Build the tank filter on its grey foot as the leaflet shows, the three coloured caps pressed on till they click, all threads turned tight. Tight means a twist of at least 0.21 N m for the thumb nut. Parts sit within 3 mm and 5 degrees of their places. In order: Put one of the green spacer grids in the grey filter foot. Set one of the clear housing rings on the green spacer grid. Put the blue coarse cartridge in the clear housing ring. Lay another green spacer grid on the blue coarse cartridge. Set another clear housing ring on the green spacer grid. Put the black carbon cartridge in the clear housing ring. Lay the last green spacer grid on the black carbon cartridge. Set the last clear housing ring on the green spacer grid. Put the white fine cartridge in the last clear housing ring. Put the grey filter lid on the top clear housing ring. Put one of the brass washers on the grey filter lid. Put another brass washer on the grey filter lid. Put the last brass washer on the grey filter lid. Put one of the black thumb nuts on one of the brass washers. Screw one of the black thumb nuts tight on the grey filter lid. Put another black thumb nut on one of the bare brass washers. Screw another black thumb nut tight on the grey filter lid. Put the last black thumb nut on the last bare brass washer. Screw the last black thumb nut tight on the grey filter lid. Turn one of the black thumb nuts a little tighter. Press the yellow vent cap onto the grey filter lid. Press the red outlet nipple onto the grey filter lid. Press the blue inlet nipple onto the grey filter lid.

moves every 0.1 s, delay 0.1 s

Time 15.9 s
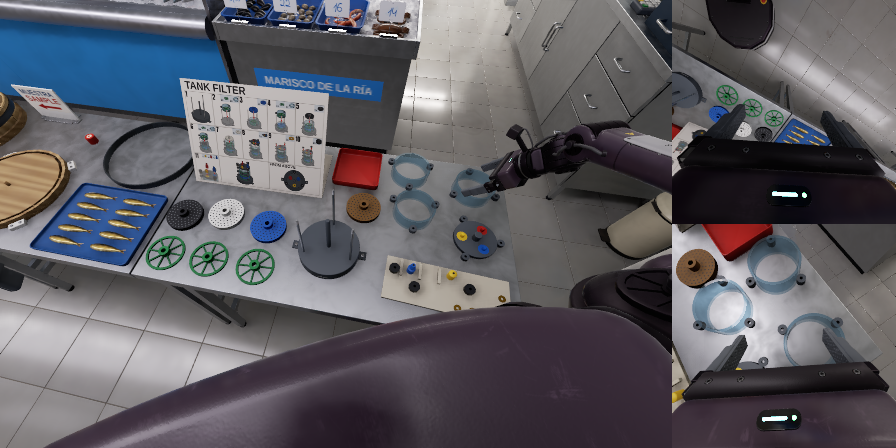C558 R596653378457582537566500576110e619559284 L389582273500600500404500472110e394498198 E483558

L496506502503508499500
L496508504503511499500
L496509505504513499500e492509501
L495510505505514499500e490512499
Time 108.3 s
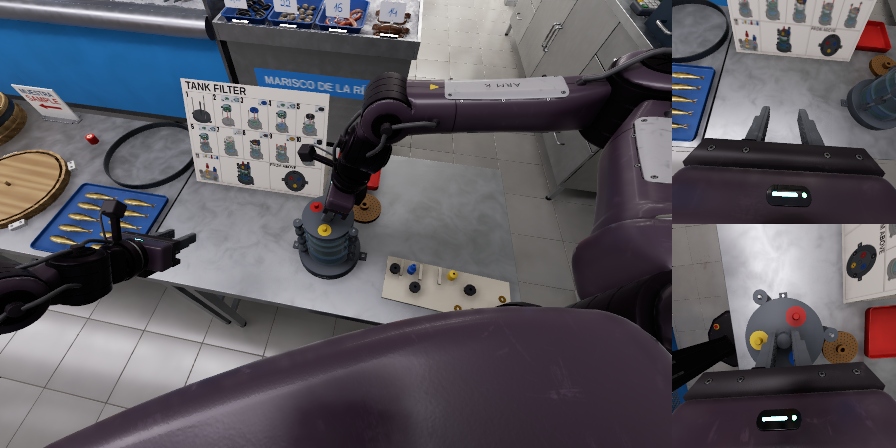C558 R494633335469595506519500598021e587550318 L416635323514570570598499481040e370552216 E483558

R501504499
R501503499
hold
R501500499
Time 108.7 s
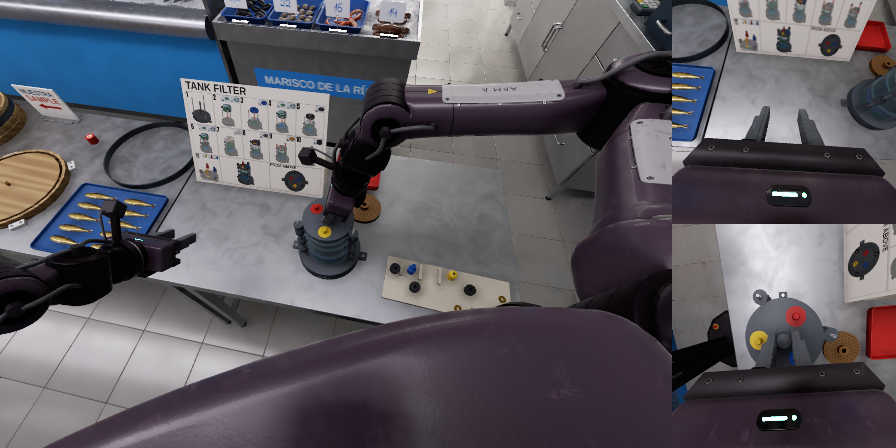C558 R494635336469595506519500598021e587551318 L416635323514570570598499481040e370552216 E483558

hold
hold
hold
R501500499500500500513
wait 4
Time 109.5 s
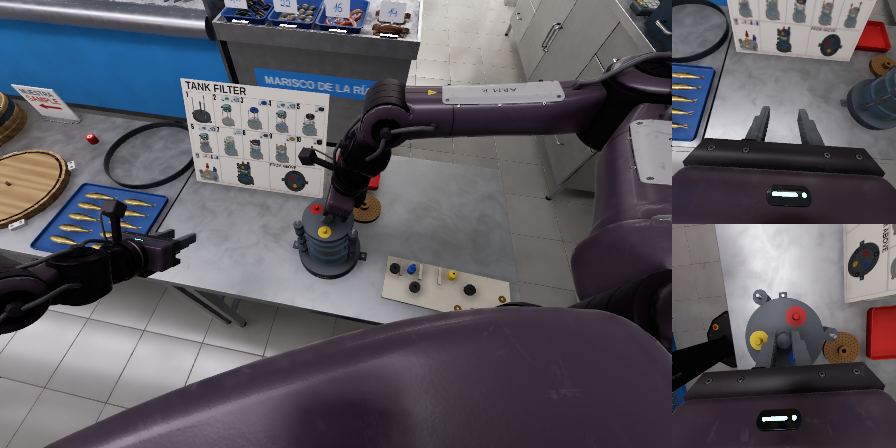C558 R494635336469595506519500598021e587551318 L416635323514570570598499481040e370552216 E483558

R501499499
hold
hold
hold
R503494498e501495500
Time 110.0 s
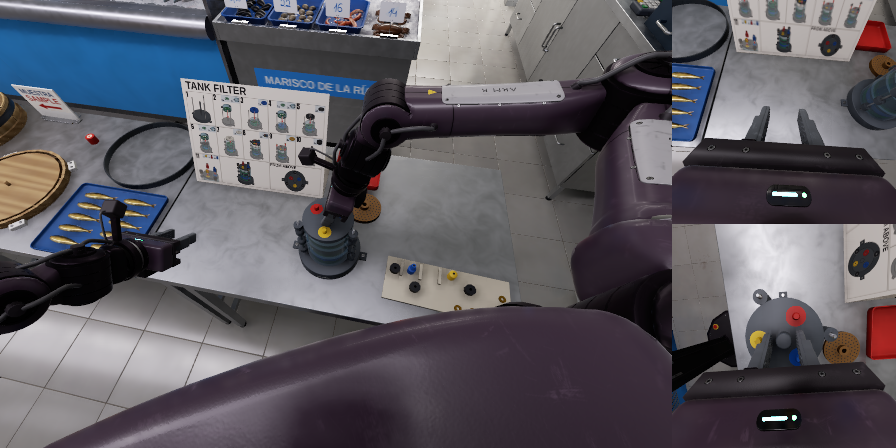C558 R494635336469595506519500598034e587551318 L416635323514570570598499481040e370552216 E483558

R505488498e502492498
R511479496e510491495
R518474493500501500493e515490491 Le500503502
R530484487498505498500
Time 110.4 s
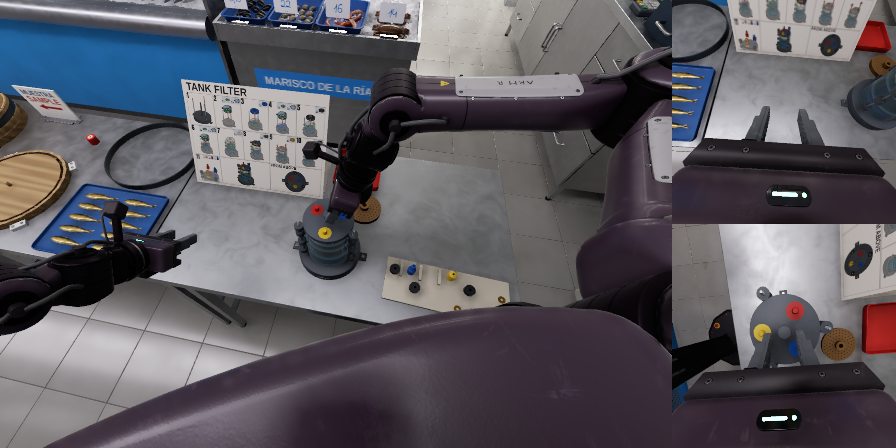C558 R498629334469595506519500598034e590550317 L416636323514570570598499481040e370552217 E483558

R541498481496509496500
R544510478496511496500
R543520477496512495500
R542523478496512495500
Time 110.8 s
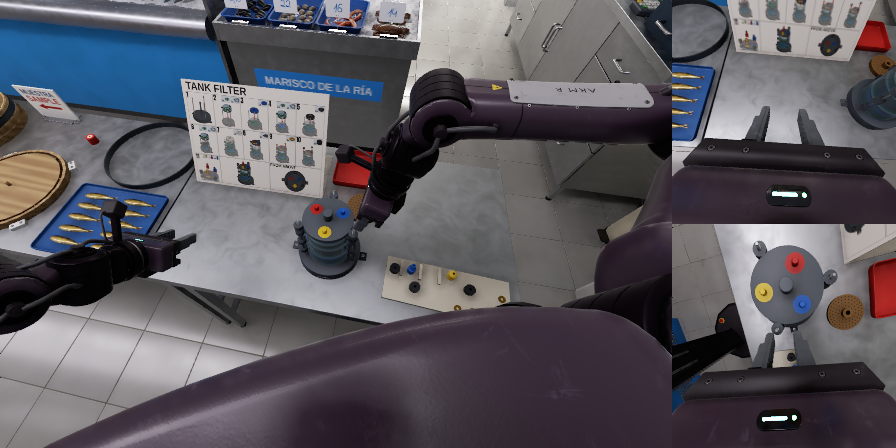C558 R514629327475597505533504594027e601548309 L416635323514570570598499481040e369552216 E483558

R542523478496511495500
R542522477497511496500
R542522477497511496500
R542522477497511495500
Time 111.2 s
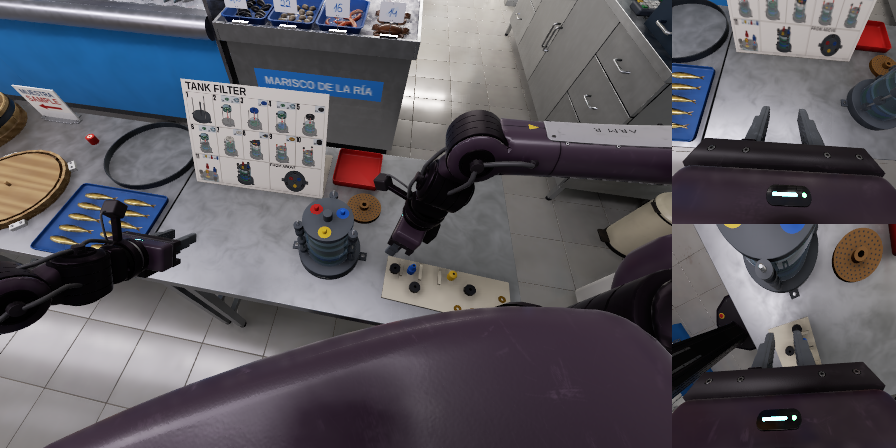C558 R533639317482598503549506587027e612552297 L416635323514571570598499481040e370552216 E483558

R542522477497511495500
R542522478498511495500
R542522478498511495500
R541522477498511495500
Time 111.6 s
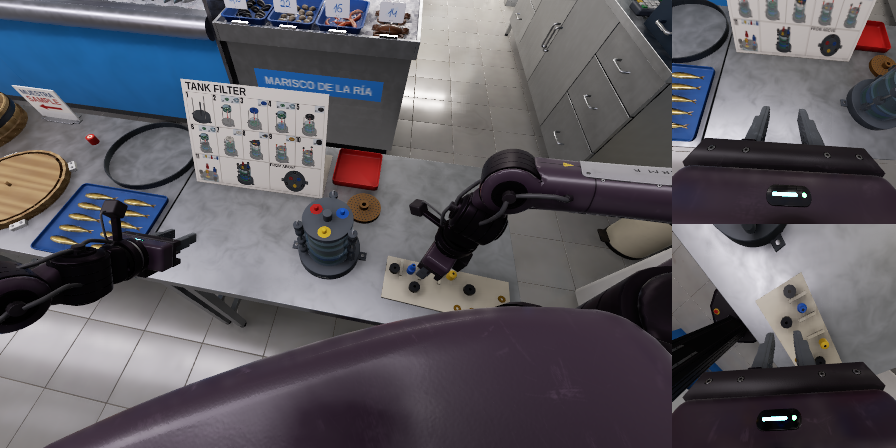C558 R551649308490599502564505577027e621553282 L416635323514570570598499481040e369552217 E483558

R541522477499512495500
R540524478499512495500
R538526480499511495500e505497477
R528529485499508497500e502501490
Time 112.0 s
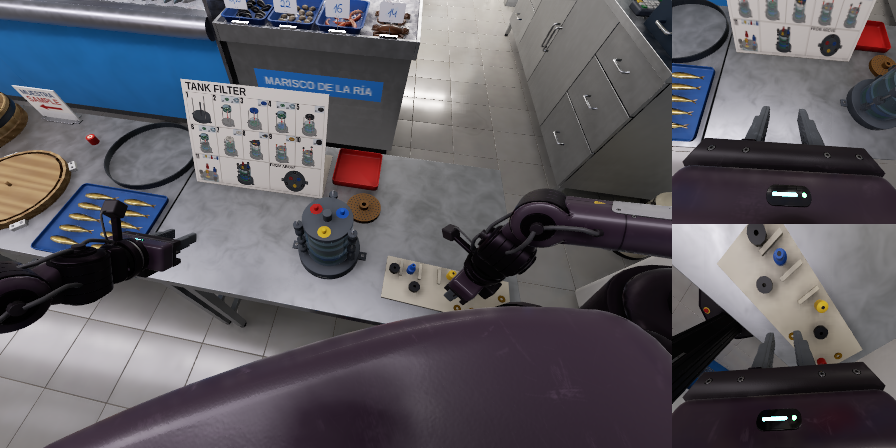C558 R569660298498600500577502564027e625551268 L416635324514570570598499481040e369552217 E483558

R517530491500504498500
R509524495
R502514498
R500506498
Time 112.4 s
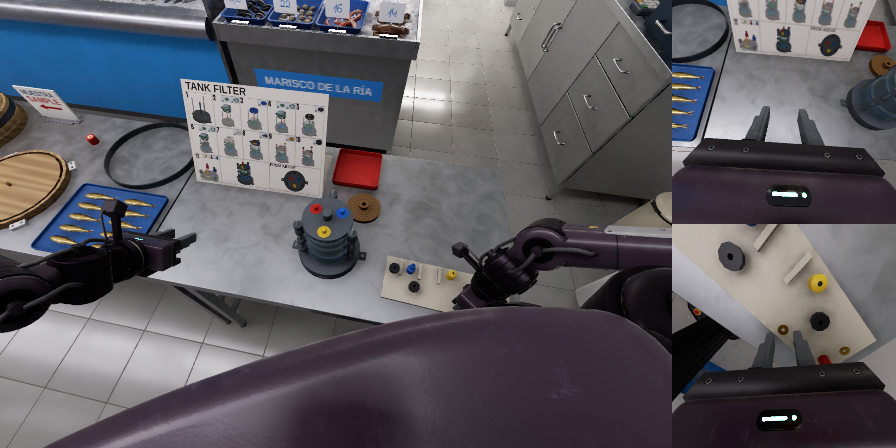C558 R576672295500600500580500560027e625551268 L416635324514571570598499481040e369552217 E483558

hold
hold
hold
hold
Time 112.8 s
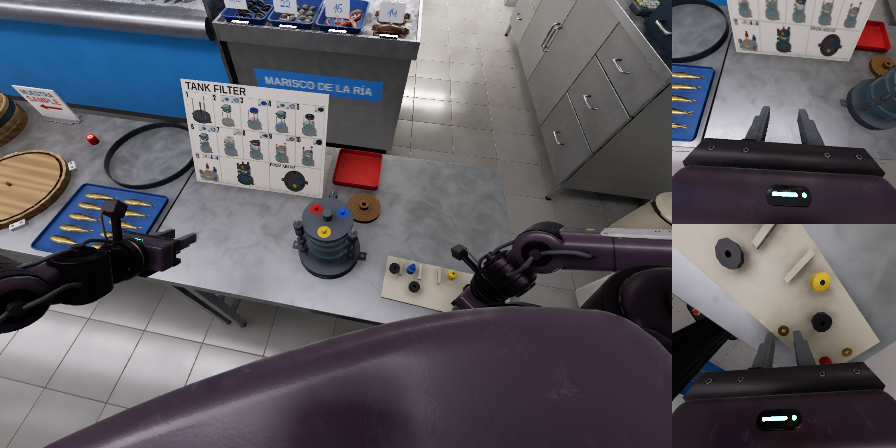C558 R576672295500600500580500560027e625552269 L416635324514570570598500481040e369552217 E483558

hold
R499500501
R498500500
hold
hold
